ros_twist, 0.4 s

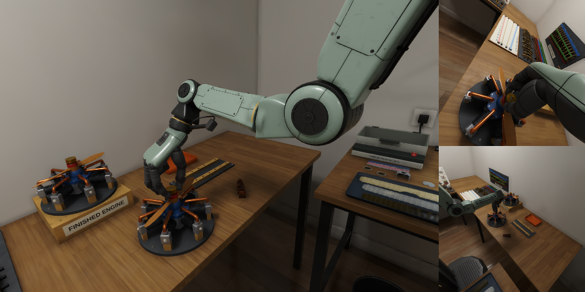R 581 67 133, -2 -7 -100, 28 96 -7, 19, tips 19 35 149, 31 73 150, 7 73 150, -13 50 68. Base. Camera 109 380 475, 62 -69 -38, -76 -65 -5

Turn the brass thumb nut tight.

twist: {linear: {x: 0.002, y: 0.001, z: 0.000}, angular: {x: 0.00, y: 0.00, z: -1.40}}
gripper: {position: 0.004}
thumb: {thumb_x: 0.000, thumb_y: 0.000, thumb_z: 0.000}
index: {index_x: 0.000, index_y: 0.000, index_z: 0.000}
middle: {middle_x: 0.000, middle_y: 0.000, middle_z: 0.000}
ring: {ring_x: 0.000, ring_y: 0.003, ring_z: -0.003}
cmd_vel: {linear: {x: 0.000, y: 0.000}, angular: {z: 0.000}}
